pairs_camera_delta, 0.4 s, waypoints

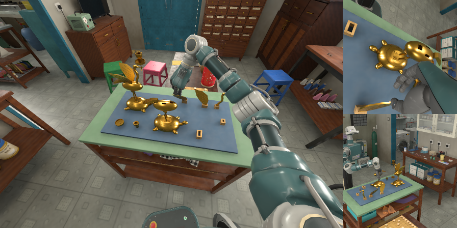R 51 -124 651, 0 30 96, -58 78 -24, 18, tips 15 30 124, 23 64 126, 6 63 126, -10 40 66, -21 39 59. Base. Camera 585, 0 -65 -76

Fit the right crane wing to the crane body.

position x=+12 y=+6 z=+32 rotation rx=+7.4 ry=-11.6 rz=-27.0 grip=+1 thumb thumb_x=+0 thumb_y=+0 thumb_z=+0 index index_x=+0 index_y=+0 index_z=+0 middle middle_x=+0 middle_y=+0 middle_z=+0 ring ring_x=+0 ring_y=+0 ring_z=+0 little little_x=+0 little_y=+0 little_z=+0 | base forward=+0 left=+0 turn_left=+0.0
